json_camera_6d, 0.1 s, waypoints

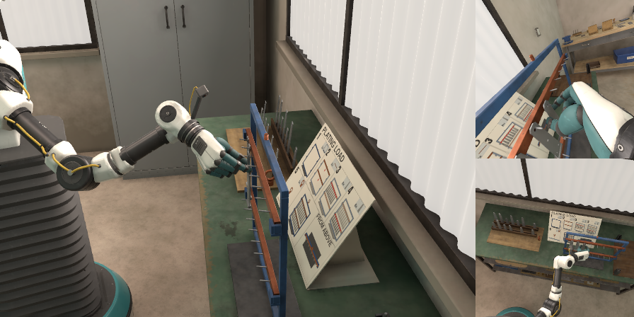R 21 17 1162, 85 42 32, 10 47 -88, 9, tips 15 29 124, 15 62 126, 6 44 67, -10 41 59, -22 40 54. Base. Camera 1681, -3 -87 -49
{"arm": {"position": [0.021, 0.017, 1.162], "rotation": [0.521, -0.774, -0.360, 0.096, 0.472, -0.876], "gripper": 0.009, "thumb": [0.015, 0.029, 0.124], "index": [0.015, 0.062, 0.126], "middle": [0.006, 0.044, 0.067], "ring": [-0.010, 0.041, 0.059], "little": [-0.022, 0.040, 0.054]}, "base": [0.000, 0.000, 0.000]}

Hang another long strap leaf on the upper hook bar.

{"arm": {"position": [0.029, 0.019, 1.165], "rotation": [0.521, -0.775, -0.358, 0.102, 0.473, -0.875], "gripper": 0.000, "thumb": [0.016, 0.036, 0.123], "index": [0.016, 0.056, 0.124], "middle": [0.006, 0.044, 0.068], "ring": [-0.010, 0.041, 0.060], "little": [-0.021, 0.040, 0.054]}, "base": [0.000, 0.000, 0.000]}
